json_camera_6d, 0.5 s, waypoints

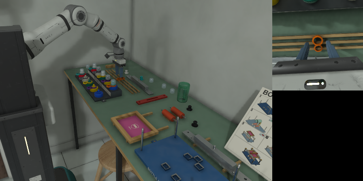R -120 -115 1513, -3 89 45, -53 -39 75, 48. Base. Camera 631, 3 -89 -45
{"arm": {"position": [-0.120, -0.115, 1.513], "rotation": [-0.846, 0.218, -0.486, -0.532, -0.392, 0.751], "gripper": 0.048}, "base": [0.000, 0.000, 0.000]}

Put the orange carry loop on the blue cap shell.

{"arm": {"position": [-0.120, -0.091, 1.525], "rotation": [-0.846, 0.218, -0.486, -0.532, -0.392, 0.751], "gripper": 0.048}, "base": [0.000, 0.000, 0.000]}
